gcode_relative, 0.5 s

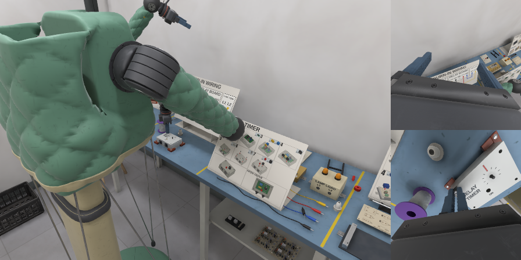R 542 251 54, 0 0 -100, -56 -83 0, 8. L 728 245 656, 74 -45 -51, -56 -82 -9, 110. Base. Camera -373 -815 840, 65 59 -49, 67 -74 -1

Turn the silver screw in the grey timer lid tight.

T1 G91 G1 X0.1 Y-0.3 Z0.1 A-0.1 B0.1 C-1.5 S22.8
T2 G91 G1 X-0.4 Y-0.1 Z0.2
